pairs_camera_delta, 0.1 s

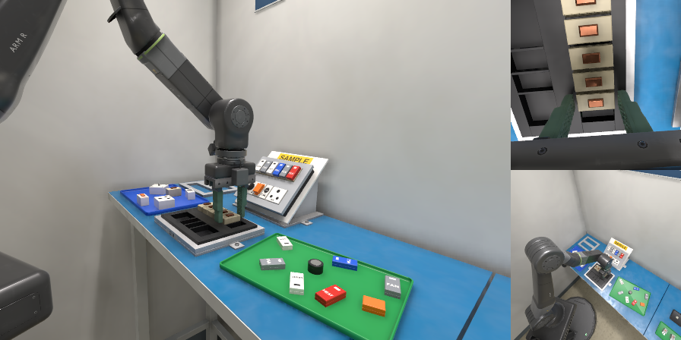R -59 103 610, -4 98 17, 76 -8 64, 52. Camera 248, 4 -98 -17

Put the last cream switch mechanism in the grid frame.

position x=-2 y=-22 z=+0
